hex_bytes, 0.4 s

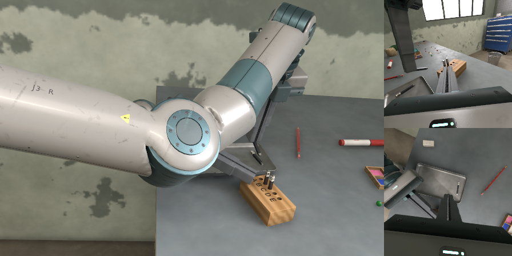R 178 396 739, -6 98 20, 95 -1 32, 5. L 162 444 649, 89 24 -39, -40 0 -91, 3. Camera 493, 5 47 88, 100 -10 0

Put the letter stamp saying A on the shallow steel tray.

96A8218C18104A77CCFFF800800800800800800F29
